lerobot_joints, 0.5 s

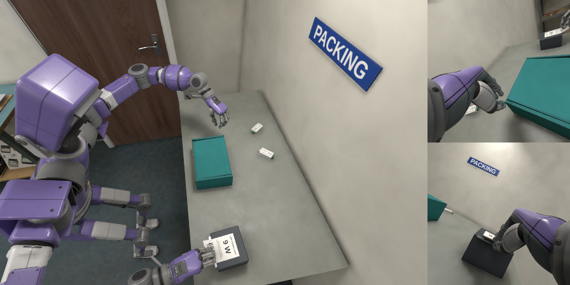R joints 97 94 -104 124 -65 -32 148, 493 -319 90, 67 24 -71, 71 7 70, 0, tips 15 37 124, 21 50 125, 4 53 125, -13 52 122. L joints 122 55 -89 82 112 -52 -21, 618 208 156, 0 -18 -98, -72 68 -12, 12, tips 15 -33 124, 21 -60 126, 4 -61 126, -13 -61 122. Torso joints 361. Base. Camera 521 -446 848, 7 62 -78, 99 -15 -4
{"right_j1.pos": 97.4, "right_j2.pos": 93.7, "right_j3.pos": -104.2, "right_j4.pos": 123.8, "right_j5.pos": -65.0, "right_j6.pos": -31.7, "right_j7.pos": 148.1, "right_grip.pos": 0, "right_thumb_x.pos": 15.1, "right_thumb_y.pos": 37.3, "right_thumb_z.pos": 124.2, "right_index_x.pos": 20.9, "right_index_y.pos": 50.1, "right_index_z.pos": 125.4, "right_middle_x.pos": 3.9, "right_middle_y.pos": 53.2, "right_middle_z.pos": 124.6, "right_ring_x.pos": -12.5, "right_ring_y.pos": 51.9, "right_ring_z.pos": 121.8, "left_j1.pos": 121.9, "left_j2.pos": 54.5, "left_j3.pos": -89.2, "left_j4.pos": 81.7, "left_j5.pos": 111.9, "left_j6.pos": -51.6, "left_j7.pos": -21.4, "left_grip.pos": 13, "left_thumb_x.pos": 15.0, "left_thumb_y.pos": -33.4, "left_thumb_z.pos": 124.5, "left_index_x.pos": 20.9, "left_index_y.pos": -60.3, "left_index_z.pos": 125.7, "left_middle_x.pos": 4.0, "left_middle_y.pos": -60.5, "left_middle_z.pos": 125.6, "left_ring_x.pos": -12.7, "left_ring_y.pos": -61.3, "left_ring_z.pos": 122.0, "t1.pos": 361.2, "forward.pos": 0.0, "left.pos": 0.0, "turn_left.pos": 0.0}

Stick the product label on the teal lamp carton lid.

{"right_j1.pos": 98.3, "right_j2.pos": 95.9, "right_j3.pos": -102.1, "right_j4.pos": 125.9, "right_j5.pos": -61.8, "right_j6.pos": -29.2, "right_j7.pos": 145.7, "right_grip.pos": 0, "right_thumb_x.pos": 17.1, "right_thumb_y.pos": 55.1, "right_thumb_z.pos": 117.3, "right_index_x.pos": 20.3, "right_index_y.pos": 42.4, "right_index_z.pos": 121.9, "right_middle_x.pos": 3.9, "right_middle_y.pos": 50.4, "right_middle_z.pos": 123.1, "right_ring_x.pos": -11.8, "right_ring_y.pos": 49.0, "right_ring_z.pos": 120.5, "left_j1.pos": 122.0, "left_j2.pos": 54.6, "left_j3.pos": -89.2, "left_j4.pos": 82.0, "left_j5.pos": 111.9, "left_j6.pos": -51.6, "left_j7.pos": -21.3, "left_grip.pos": 12, "left_thumb_x.pos": 15.1, "left_thumb_y.pos": -33.1, "left_thumb_z.pos": 124.5, "left_index_x.pos": 20.9, "left_index_y.pos": -60.2, "left_index_z.pos": 125.8, "left_middle_x.pos": 3.9, "left_middle_y.pos": -60.0, "left_middle_z.pos": 125.8, "left_ring_x.pos": -12.7, "left_ring_y.pos": -61.3, "left_ring_z.pos": 122.0, "t1.pos": 361.2, "forward.pos": -0.1, "left.pos": 0.1, "turn_left.pos": 0.0}
